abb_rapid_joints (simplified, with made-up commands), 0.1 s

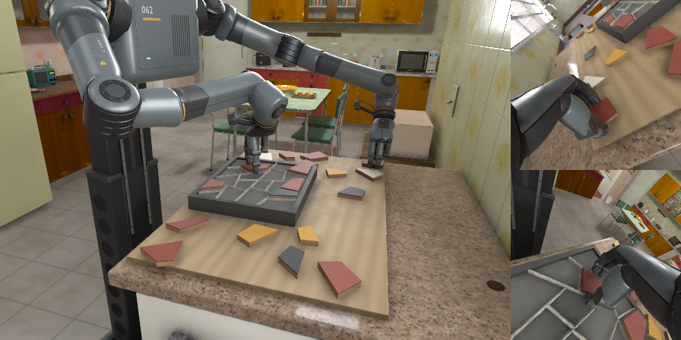R joints 43 32 -64 110 84 -72 -56, 357 65 63, -1 1 -100, -65 76 1, 47, tips 16 15 124, 26 78 125, 6 79 125, -13 41 61. L joints 48 51 -49 47 113 -70 -86, 615 376 28, -1 -1 -100, -27 96 -1, 43, tips 17 -15 124, 26 -74 125, 6 -75 125, -13 -40 67. Torso joints 882. Base. Camera 846 -752 414, -47 80 -36, 86 51 2
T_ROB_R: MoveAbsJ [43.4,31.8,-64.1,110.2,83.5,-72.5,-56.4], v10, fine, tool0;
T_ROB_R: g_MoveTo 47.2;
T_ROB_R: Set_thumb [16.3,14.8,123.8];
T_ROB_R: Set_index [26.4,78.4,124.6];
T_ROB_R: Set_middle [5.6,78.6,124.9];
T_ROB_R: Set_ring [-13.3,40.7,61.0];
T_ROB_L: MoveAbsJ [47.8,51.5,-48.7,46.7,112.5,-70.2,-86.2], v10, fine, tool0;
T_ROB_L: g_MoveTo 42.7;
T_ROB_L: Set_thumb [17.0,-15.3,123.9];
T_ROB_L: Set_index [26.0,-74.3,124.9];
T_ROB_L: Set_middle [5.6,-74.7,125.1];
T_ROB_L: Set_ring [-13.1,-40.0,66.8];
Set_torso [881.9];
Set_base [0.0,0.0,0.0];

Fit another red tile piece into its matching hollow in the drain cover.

T_ROB_R: MoveAbsJ [43.4,31.9,-64.1,110.3,83.5,-72.4,-56.4], v10, fine, tool0;
T_ROB_R: g_MoveTo 48.0;
T_ROB_R: Set_thumb [16.4,14.2,123.8];
T_ROB_R: Set_index [27.0,78.7,124.6];
T_ROB_R: Set_middle [5.6,78.4,124.8];
T_ROB_R: Set_ring [-13.3,39.7,66.0];
T_ROB_L: MoveAbsJ [47.5,52.0,-48.7,47.8,112.6,-70.0,-85.7], v50, fine, tool0;
T_ROB_L: g_MoveTo 26.6;
T_ROB_L: Set_thumb [18.0,-29.3,121.9];
T_ROB_L: Set_index [26.0,-68.3,123.9];
T_ROB_L: Set_middle [5.6,-68.7,123.1];
T_ROB_L: Set_ring [-13.1,-40.0,64.0];
